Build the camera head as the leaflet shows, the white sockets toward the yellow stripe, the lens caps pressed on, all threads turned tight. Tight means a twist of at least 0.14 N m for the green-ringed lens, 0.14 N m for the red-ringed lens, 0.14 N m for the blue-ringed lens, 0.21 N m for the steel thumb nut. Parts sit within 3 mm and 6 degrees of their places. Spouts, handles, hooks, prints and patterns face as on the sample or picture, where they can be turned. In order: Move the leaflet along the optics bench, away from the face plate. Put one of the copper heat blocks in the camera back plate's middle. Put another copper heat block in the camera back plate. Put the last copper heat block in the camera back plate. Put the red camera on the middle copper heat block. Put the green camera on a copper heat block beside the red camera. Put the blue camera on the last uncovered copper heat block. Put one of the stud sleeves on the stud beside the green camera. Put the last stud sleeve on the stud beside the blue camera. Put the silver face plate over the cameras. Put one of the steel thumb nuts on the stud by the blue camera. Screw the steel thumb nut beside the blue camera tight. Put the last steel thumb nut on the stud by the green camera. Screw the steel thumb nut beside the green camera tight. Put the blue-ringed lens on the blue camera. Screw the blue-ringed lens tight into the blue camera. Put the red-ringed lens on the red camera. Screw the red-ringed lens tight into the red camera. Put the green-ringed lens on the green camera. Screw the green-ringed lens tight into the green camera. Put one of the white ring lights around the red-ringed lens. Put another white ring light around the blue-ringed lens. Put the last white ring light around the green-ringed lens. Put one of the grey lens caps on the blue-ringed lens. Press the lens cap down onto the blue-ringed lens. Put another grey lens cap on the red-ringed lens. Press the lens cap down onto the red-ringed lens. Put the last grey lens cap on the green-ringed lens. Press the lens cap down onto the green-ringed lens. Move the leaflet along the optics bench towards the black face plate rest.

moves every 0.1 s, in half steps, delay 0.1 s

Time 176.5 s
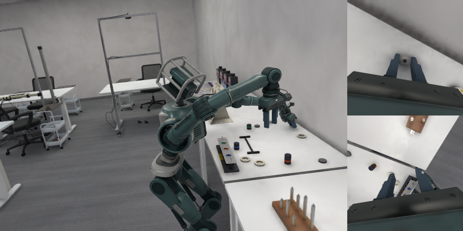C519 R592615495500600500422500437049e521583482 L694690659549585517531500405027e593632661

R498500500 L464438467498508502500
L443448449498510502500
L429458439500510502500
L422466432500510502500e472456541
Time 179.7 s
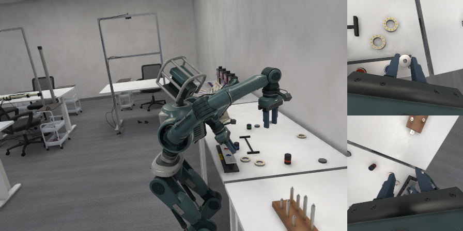C519 R592615495500600500422500437049e521583482 L559666539549585482466500406027e577595604

L483508485500502500500
L492506491500502500500
hold
hold
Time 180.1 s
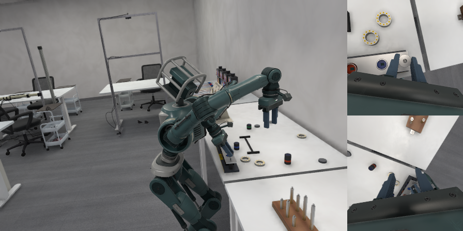C519 R592615495500600500422500437049e521583482 L557667536549585482465500406027e575596601

hold
L498512500
L496524503500500502500
L498520502
L500512500
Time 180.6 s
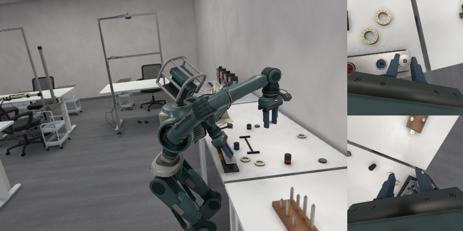C519 R592615495500600500422500437049e521583482 L556671537548586482465500406027e576597600

hold
hold
hold
L500506500
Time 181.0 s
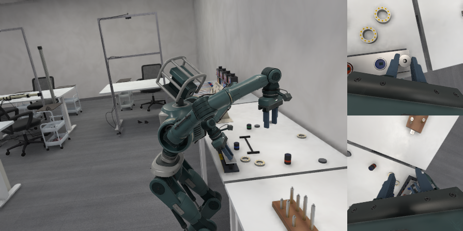C519 R592615495500600500422500437049e521583482 L556672537548586482465500406027e576598600

L500512500
L500512500
L500506500
hold
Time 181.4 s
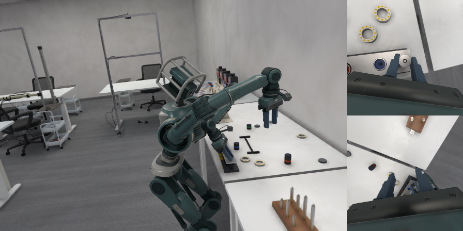C519 R592615496500600500422500437049e521583482 L556673537549585482465500406027e576599599

hold
L500500500
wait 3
L500500500500500500515
hold
hold
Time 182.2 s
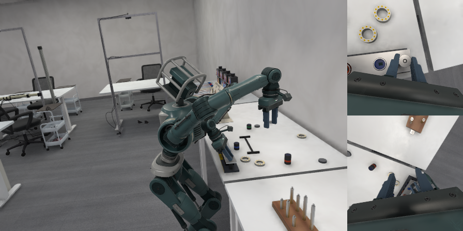C519 R592615495500600500422500438049e521583482 L556673537548586482465500406030e576599600

hold
L500500500501500504500
L498504500504500513500
L498506500508500523500
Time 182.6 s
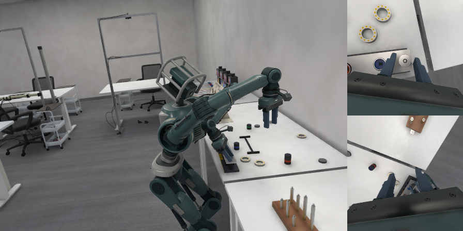C519 R592615495500600500422500437049e521583482 L556673537546587482465500406042e577600601

L498504500511500529500
L498502500511500531500
L496502501511500531500
L496500501511500531500
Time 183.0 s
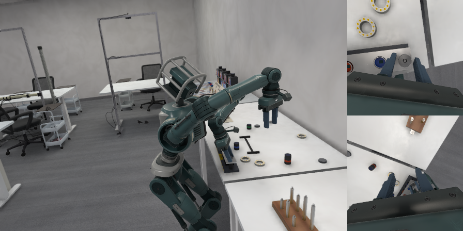C519 R592615495500600500422500437049e521583482 L556674537529595489465500406042e581604603

L498500500511500531500
L498502500509500527500
L498502500507500519500
L498500500506500513500
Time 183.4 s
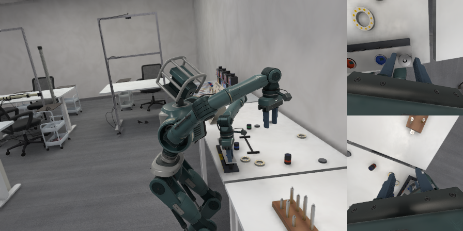C519 R592615495500600500422500437049e521583482 L555674537505600497465499406042e585611606

L500500500503500508500
L500500500501500504500
L500500500500500502500
hold
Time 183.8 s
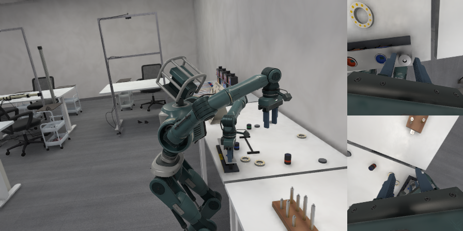C519 R592615495500600500422500437049e521583482 L555674537500600500465500406042e585612606

hold
L500500502500462500500
L502500502500424500500
L502498502500412500500
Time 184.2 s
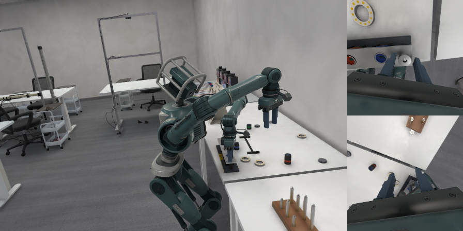C519 R592615495500600500422500437049e521583482 L555674537499600500484500401042e585611606

L500498500500416500500
L500500500502438500500
L500500500502462500479
hold
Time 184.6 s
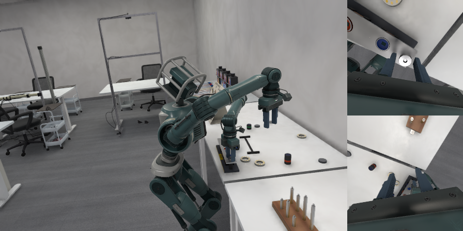C519 R592615495500600500422500437049e521583482 L555674537500600500537500407042e584608606

L500500500500506500500
L500502500500548500500
L500502500498588500500
L500502500498606500500
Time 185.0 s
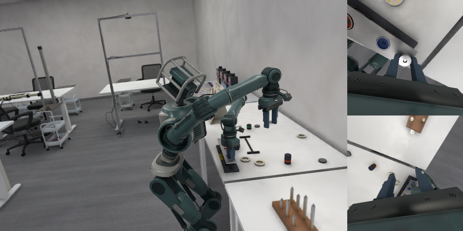C519 R592615495500600500422500437049e521583482 L556674537500600500517500402027e585610606

L500502500500608500500
L500502500500608500500
L500502500498608502500
L500502500498606502500
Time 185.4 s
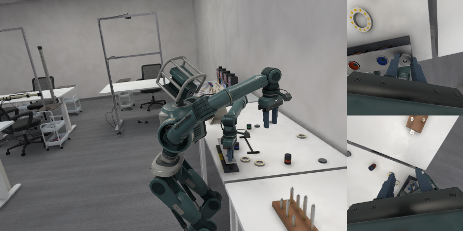C519 R592615495500600500422500437049e521583482 L556674537500600500448500414027e586613606

L500502500500606500500
L500502500498608500500
L500502500498608502500
L500502500500606502500
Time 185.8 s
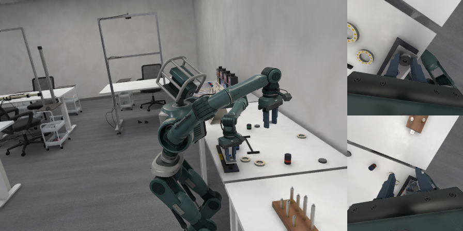C519 R592615495500600500422500437049e521583482 L555674537500600500401500490027e587618606

L500502500500606502500
L500502500500608502500
L500502500500608502500
L500502500500606502500
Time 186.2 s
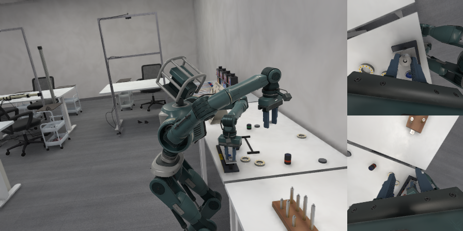C519 R592615495500600500422500437049e521583482 L555674537500600500418500557027e587620606

L500502500500606502500
L500502500500608502500
L500502500500608502500
L500502500500608502500
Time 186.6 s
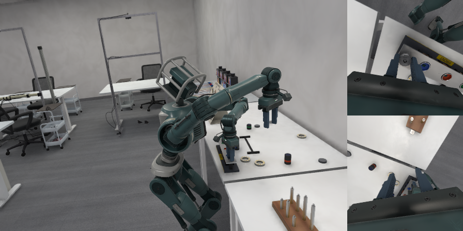C519 R592615495500600500422500437049e521583482 L555674537500600500496500600027e587623605

L500502500500608502500
L500502500500606500500
L500502500500606500500
L500502500500608502500
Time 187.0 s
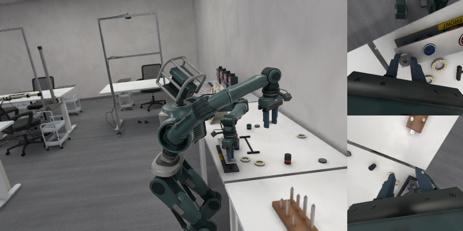C519 R592615495500600500422500437049e521583482 L555674537500600500562500578027e587624605

L500502500498608502500
L500502498498606502500
L500502498500600502500
L500502498500562502500
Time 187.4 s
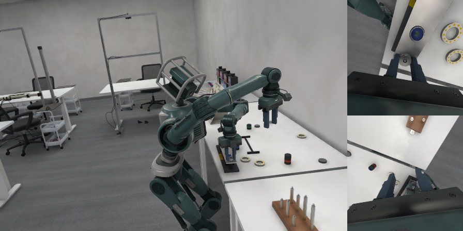C519 R592615495500600500422500437049e521583482 L555674537500600500600500508027e587626605

L500502498500522502500
hold
hold
L500500500500500500500
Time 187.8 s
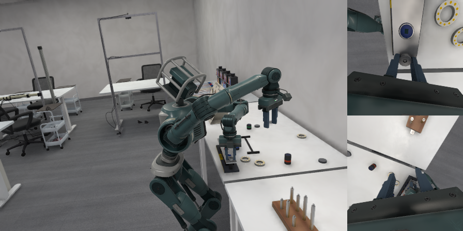C519 R592615495500600500422500437049e521583482 L556674537500600500598500479027e587626605

hold
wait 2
L500500500500452500511
L500500500500406500500
L500500500500392500500
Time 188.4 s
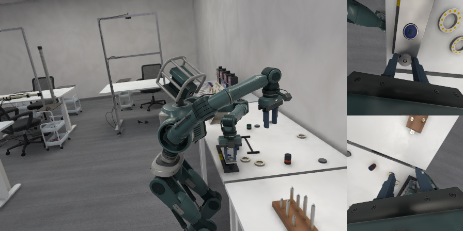C519 R592615495500600500422500438049e521583482 L556674537500600500600500504037e587626605

L500500500500392500500
L500500500500392500500
L500500500500392500500
L500500500500392500500
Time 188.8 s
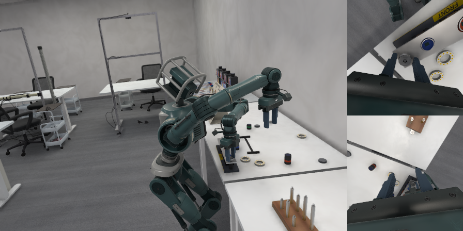C519 R592615495500600500422500437049e521583482 L555675537500600500557500582038e587624605

L500500500500390500500
L500500500500390500500
L500500500500392500500
L500500500500392500500
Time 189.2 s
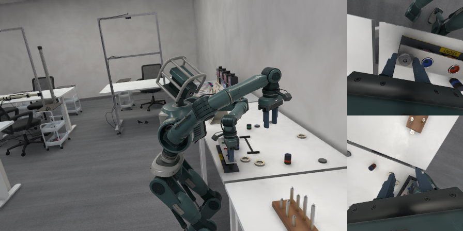C519 R592615495500600500422500437049e521583482 L555674537500600500487500599038e587623606

L500500500500392500500
L500500500500392500500
L500500500502392500500
L500500500502392500500
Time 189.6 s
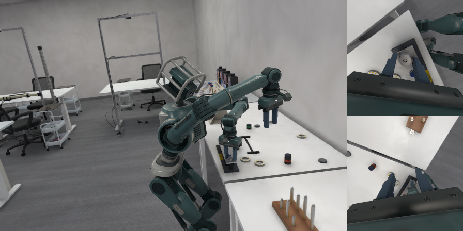C519 R592615495500600500422500437049e521583482 L556674537500600500418500558038e587621606

L500500500500392500500
L500500500500392500500
L500500500500392500500
L500500500500392500500
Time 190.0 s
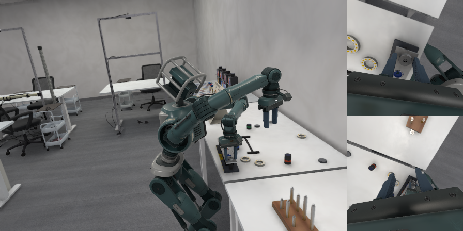C519 R592615495500600500422500437049e521583482 L555675537500600500405499469038e587618606

L500500500500390500500
L500500500502390500500
L500500500502392500500
L500500500500392500500
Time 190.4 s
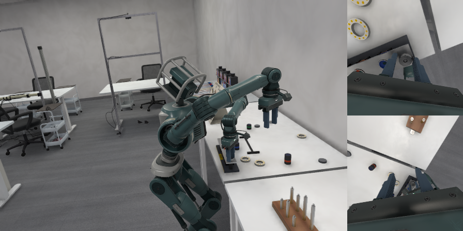C519 R592615495500600500422500437049e521583482 L556675537500600500459500409038e586614606

L500500500500392500500
L500500500502392500500
L500500500502398500500
L500500500500426500500
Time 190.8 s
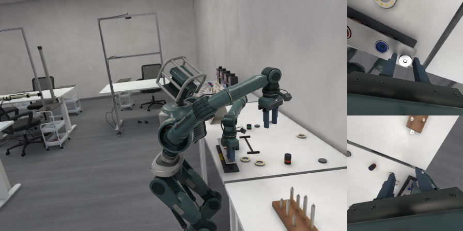C519 R592615495500600500422500437049e521583482 L555675537499600500529500404038e585611606

L500500500500458500483
hold
L500500500500506500500
L500500500500546500500
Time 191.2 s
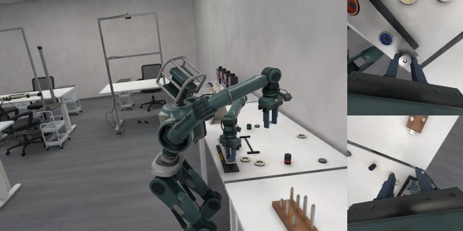C519 R592615495500600500422500437049e521583482 L556675537499600500552500415027e585609606

L500500500500584500500
L500500500498600500500
L500500500498602500500
L498500500500602500500
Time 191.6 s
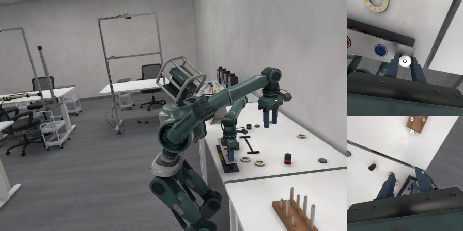C519 R592615495500600500422500437049e521583482 L556675537500600500495500400027e585612606

L498500500498604500500
L498500500498604502500
L498500502498602502500
L500500502498602502500
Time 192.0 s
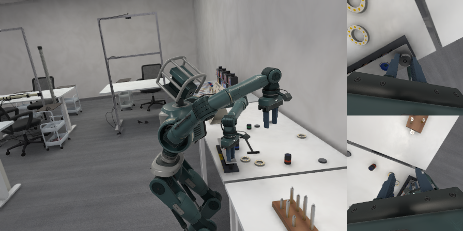C519 R592615495500600500422500437049e521583482 L556675537500600500426500433027e586616606

L500500502500604502500
L500500502500604502500
L500500502498602502500
L500500502500602502500
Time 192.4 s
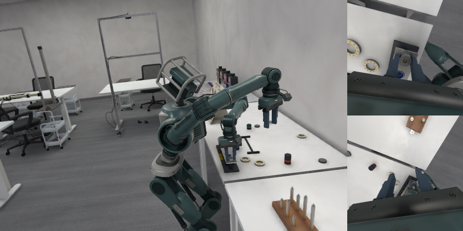C519 R592615495500600500422500437049e521583482 L555675537500600500400500506027e587619606

L500500502500602502500
L500500502500602502500
L500500502500604500500
L500500502500604500500
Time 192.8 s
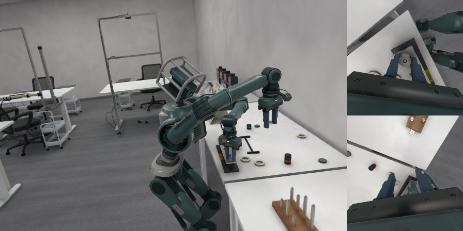C519 R592615495500600500422500437049e521583482 L555675537500600500433500574027e587621606

L500500502500602502500
L500500502500602502500
L500500500500604500500
L500500500500604500500
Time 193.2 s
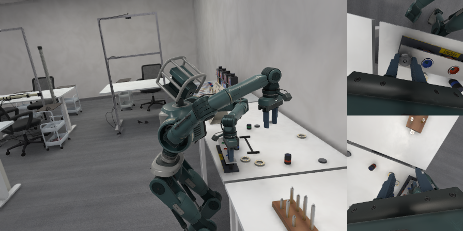C519 R592615495500600500422500437049e521583482 L555675537500600500506500600027e587623606

L500500500500602500500
L500500500500602500500
L500500500500604502500
L500500500500604502500
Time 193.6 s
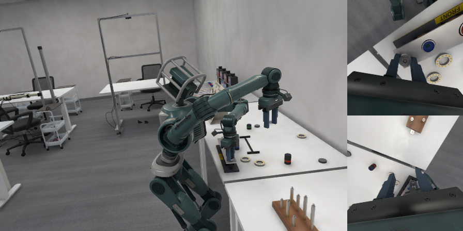C519 R592615495500600500422500437049e521583482 L555675537500600500575500567027e587625605

L500500500498602500500
L500500500498602502500
L500500500500596502500
L500500500500560500500
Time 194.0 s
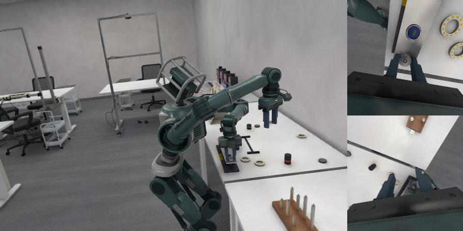C519 R592615495500600500422500437049e521583482 L555675537500600500600500495027e588626605

hold
hold
hold
L500500500500454500511
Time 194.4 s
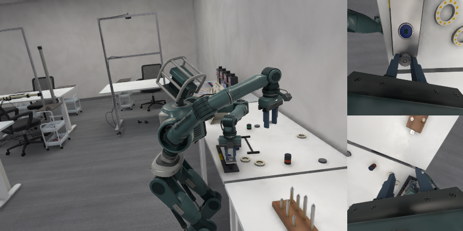C519 R592615495500600500422500437049e521583482 L556675537500600500598500478027e588627605

L500500500500408500500
L500500500500394500500
L500500500500392500500
L500500500500392500500
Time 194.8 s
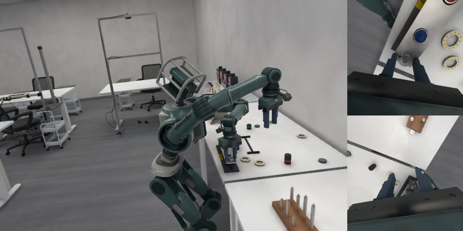C519 R592615495500600500422500437049e521583482 L555675537500600500591500541038e588626605

L500500500500392500500
L500500500500392500500
L500500500500392500500
L500500500500390500500
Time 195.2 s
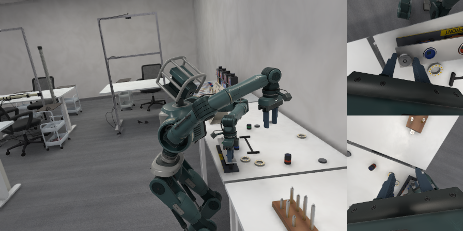C519 R592615495500600500422500437049e521583482 L555675537500600500531500595038e587624606

L500500500500390500500
L500500500500392500500
L500500500500392500500
L500500500500392500500
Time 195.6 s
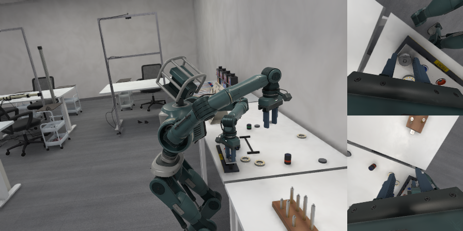C519 R592615495500600500422500437049e521583482 L555675537500600500451500587038e587623606

L500500500500392500500
L500500500502392500500
L500500500502392500500
L500500500500392500500
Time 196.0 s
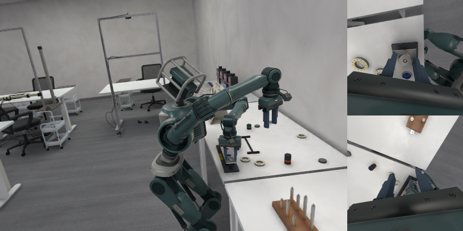C519 R592615495500600500422500437049e521583482 L555675537500600500401500513038e587620606

L500498500500392500500
L500500500500392500500
L500500500500392500500
L500500500500390500500
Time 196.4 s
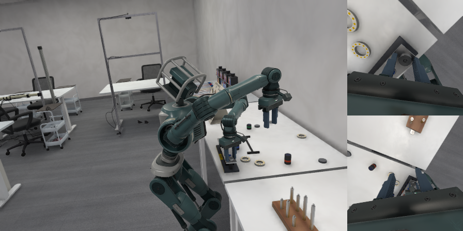C519 R592615495500600500422500437049e521583482 L555675537499600500424499436038e587617606

L500500500502390500500
L500500500502392500500
L500500500500392500500
L500500500500392500500
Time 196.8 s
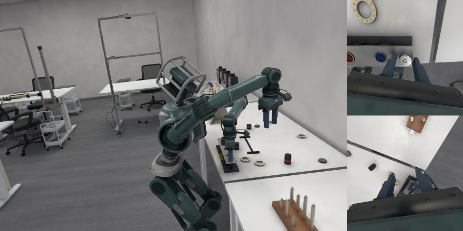C519 R592615495500600500422500437049e521583482 L555675537500600500486500401038e586614606

L500500500502398500500
L500500500502426500500
L500500500500458500484
hold
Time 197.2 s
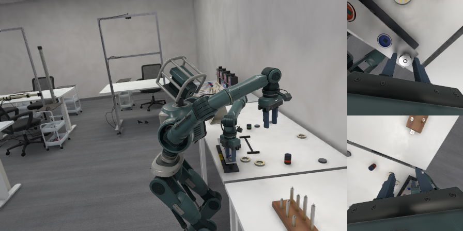C519 R592615495500600500422500437049e521583482 L555675537499600500551500414035e585611606

L500500500500506500500
L500500500500546500500
L500500500500584500500
L500500500500600500500
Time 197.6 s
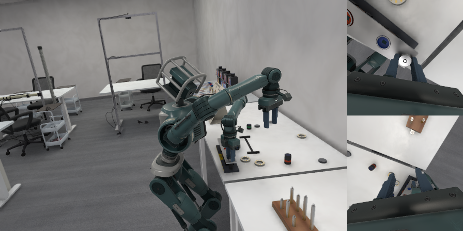C519 R592615495500600500422500437049e521583482 L555675537500600500530500405028e585611606

L500500500498602500500
L500500500498602500500
L500500500500602500500
L500500500500602500500
